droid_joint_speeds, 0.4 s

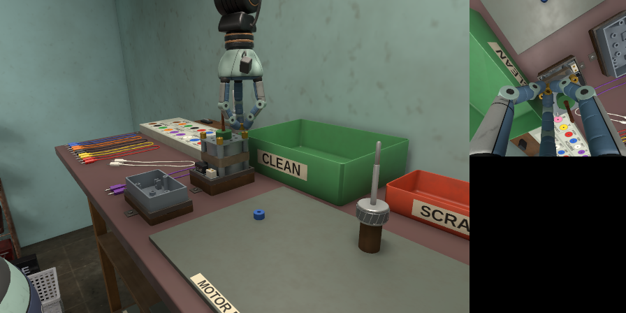R joints -15 31 87 -5 60 -102, 507 124 148, -7 -7 -100, -50 87 -3, 8, tips 0 -12 146, 11 6 146, -11 7 147. Torso joints 288. Base. Camera 93 -427 300, 55 77 -31, 80 -59 -5

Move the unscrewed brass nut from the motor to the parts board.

[0.28, -0.21, 0.39, 0.10, -0.31, 1.77, 1.00, 0.000, 0.000, 0.000, 0.000, 0.000, 0.000, -0.002, 0.000, 0.000, 0.000, 0.000, 0.000, 0.000]
